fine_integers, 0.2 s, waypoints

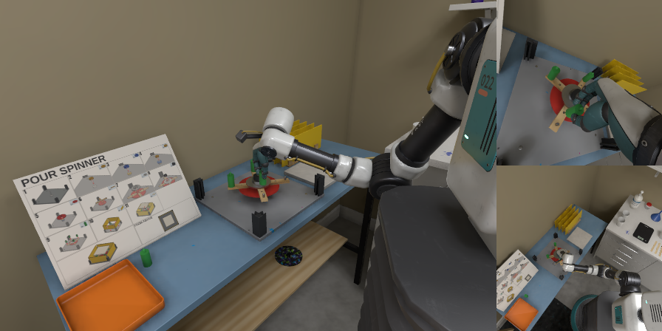R 438 -452 139, 1 0 -100, 55 -84 0, 16, tips 15 31 124, 23 62 125, 6 63 125, -10 43 56, -22 41 51. Base. Camera 229 357 573, 27 -86 -44, -96 -28 -5
43765,-45208,13925,-30100,-8982,-87,1628,1455,3116,12418,2344,6187,12473,578,6301,12526,-1004,4316,5589,-2182,4139,5136,0,0,0

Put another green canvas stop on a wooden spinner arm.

41537,-49052,14336,-30737,-6375,-95,109,1472,4473,12010,2262,5689,12313,558,5413,12143,-1036,4259,5596,-2143,4137,5134,3,6,4
